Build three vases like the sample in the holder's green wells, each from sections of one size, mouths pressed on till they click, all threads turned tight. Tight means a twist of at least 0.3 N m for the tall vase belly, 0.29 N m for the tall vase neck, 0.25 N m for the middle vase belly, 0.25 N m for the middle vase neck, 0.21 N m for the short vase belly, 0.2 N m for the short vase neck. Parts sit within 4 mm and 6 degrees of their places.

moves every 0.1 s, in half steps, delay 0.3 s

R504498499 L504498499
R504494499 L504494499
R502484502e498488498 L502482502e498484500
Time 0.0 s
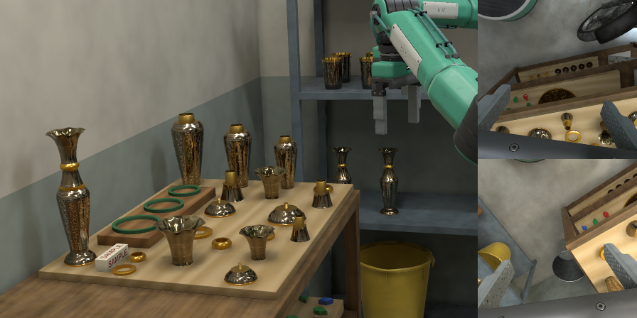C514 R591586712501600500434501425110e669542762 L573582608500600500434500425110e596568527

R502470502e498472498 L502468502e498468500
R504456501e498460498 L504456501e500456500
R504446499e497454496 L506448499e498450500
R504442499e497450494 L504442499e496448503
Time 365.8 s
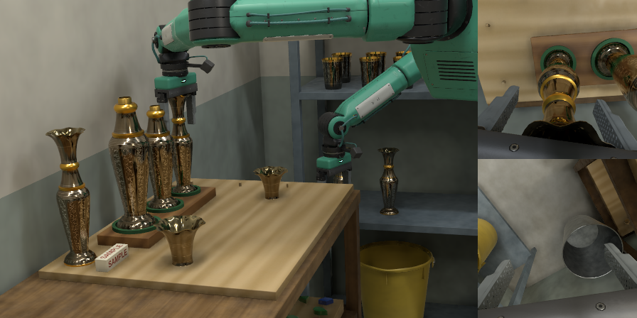C514 R560670778500600500434500425110e637569804 L456595708499600501446500416091e488526622

L504426499
L506404499
L508402497e503458504
L509418494
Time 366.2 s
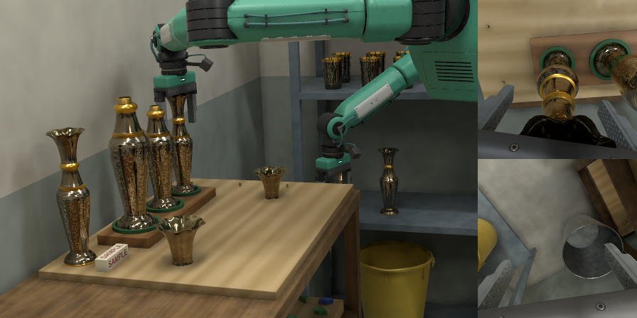C514 R559670778500600500434500425110e637569804 L455591708500600500446500416103e488524621

L516438487
L538472473498502500500
L562500462500504500500
L580524461500506500500
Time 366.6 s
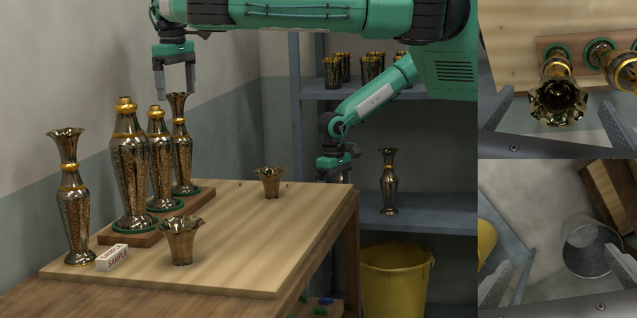C514 R560670778500600500434500425110e637569804 L457572707500600500446500416103e489517619

L589542465500508500500
L593558475500508500500e503520473
L593566485500508498500e501520486
L590568494500508498500e499518496
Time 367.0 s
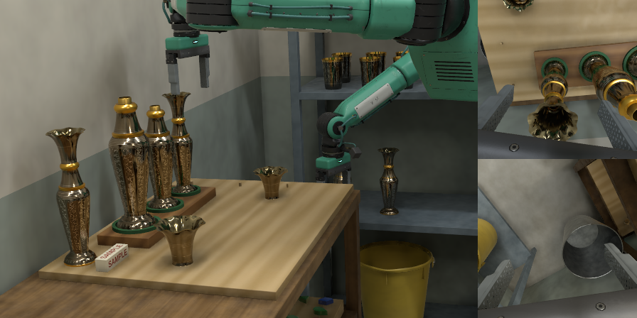C514 R559670778500600500434500425110e637569804 L468573701499600500444499417103e490518610

L587570500500506498500
L585570509500506500500
L584572515500508500500
L579574522500508500500
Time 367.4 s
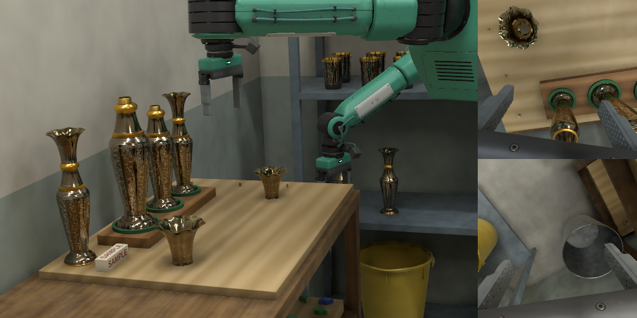C514 R559670778500600500434500425110e637569804 L489588698499600500438499421103e490523606

L572578526500506498500
L556580526502506498500e495538550
L538574521502506500500e498534543
L522558510e499526531
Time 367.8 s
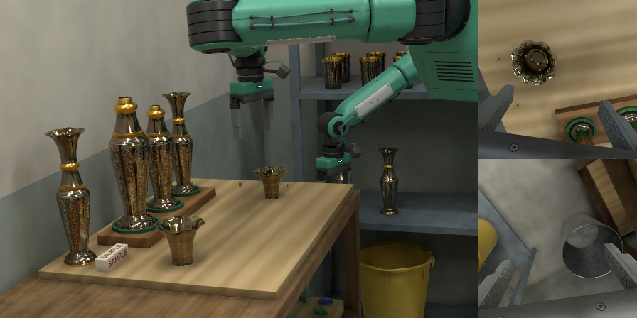C514 R559670778500600500434500425110e637569804 L505605702499600499434498425103e488530615

L511540504
L502518500
L502504500
hold
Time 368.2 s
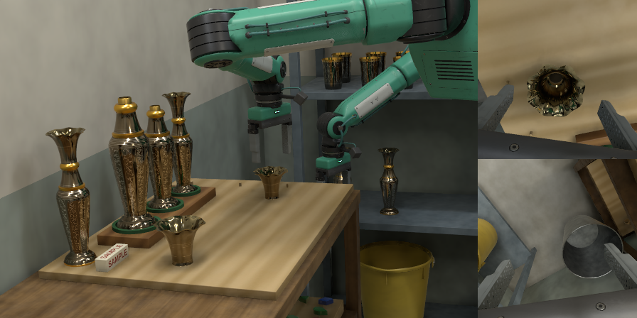C514 R559670778500600500434500425110e637569804 L512620705499600499432499427103e488536621

hold
L496508503
L491522508
L493540505
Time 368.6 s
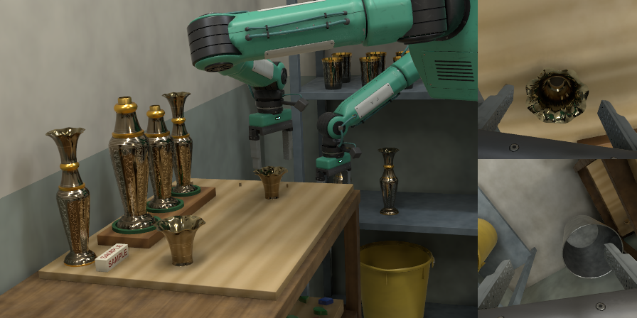C514 R559670778500600500434500425110e637569804 L512621705499600500432499427103e488537621

L498548502
L502542500
L502528500
L502512498
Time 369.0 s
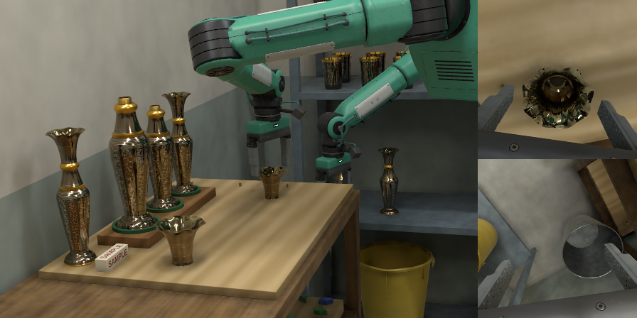C514 R559670778500600500434500425110e637569804 L510629707499600499432499427103e489541623

hold
hold
hold
L502498500500500500460
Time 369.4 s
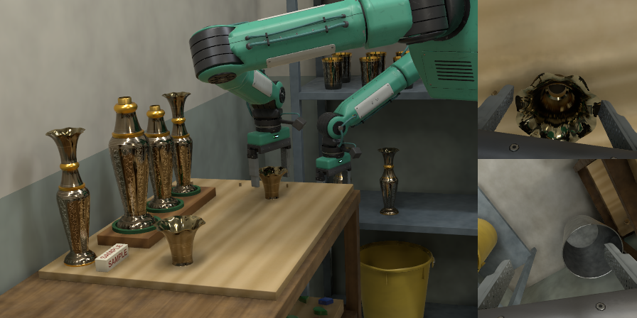C514 R559670778500600500434500425110e637569804 L510633706499600500432499427103e489543624

L502498500500500500460
L502498500500500500460
L502498500500500500460
L502498500500500500490
L502498500500500500490
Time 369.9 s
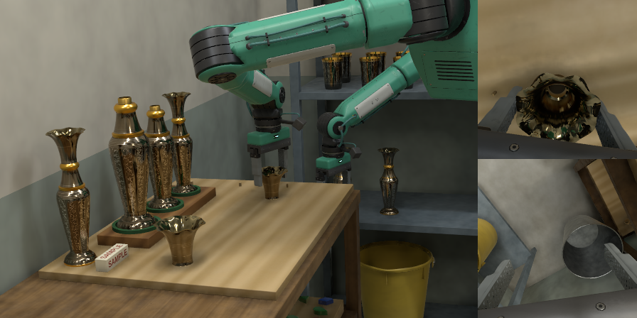C514 R559670778500600500434500425110e637569804 L510633706499600500432499427082e489543624

L502490500500500500490
L502476500
L502456498e497476494
L502434498e496466491
L493414497e496456487
L482404491
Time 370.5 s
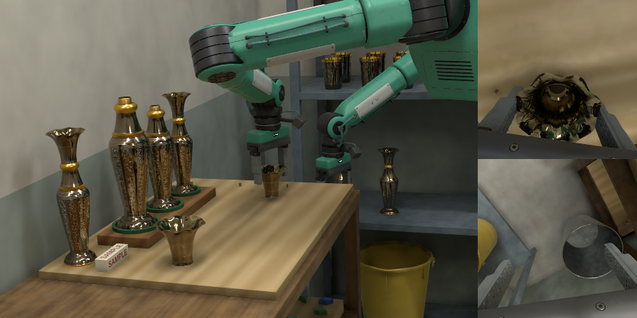C514 R559670778500600500434500425110e637569804 L510630707499600500432499427082e489540623

L469402485
L456406480
L445416476
L438420473e505464462
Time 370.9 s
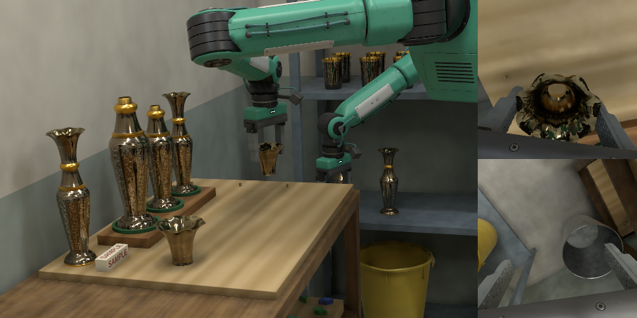C514 R560670778500600500434500425110e637569804 L508612705499600500432500427082e488531617

Re493498495 L434422473498500502500
L432424472e507474470
L431430470e508476468
L430424470
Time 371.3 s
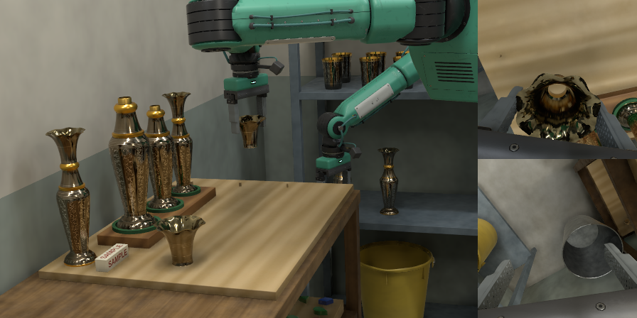C514 R559669778500600500434500425110e637568804 L495593700500600500432500427082e490523608

L429430468
L428430470
L425434469
L423436469
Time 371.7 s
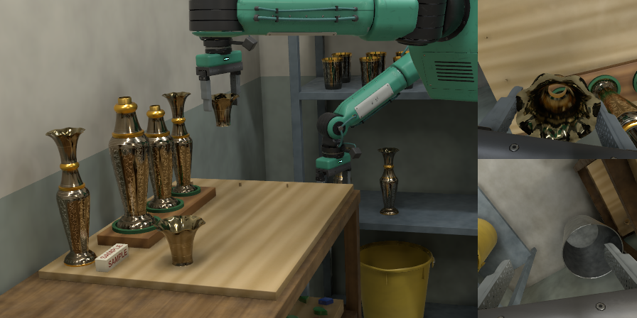C514 R559670778500600500434500425110e637569804 L480578693499600500432499427082e492519601

L421440468e502482500
L421448466e501482504
L427466467e501488504
L436488473
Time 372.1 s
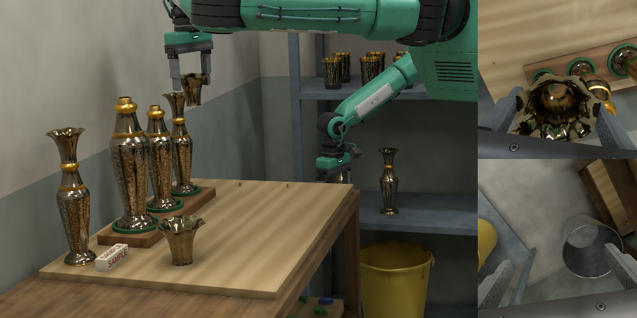C514 R559670778500600500434500425110e637569804 L463564686500600500432500427082e493516598

L454508482
L478520490
L495520495
hold
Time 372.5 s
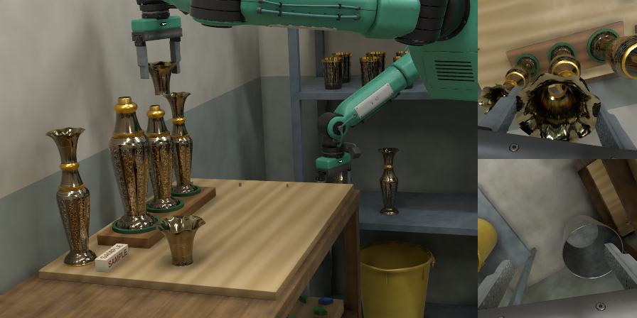C514 R559670778500600500434500425110e637569804 L448559680500600500432500427082e493515599

hold
L504496501
hold
hold
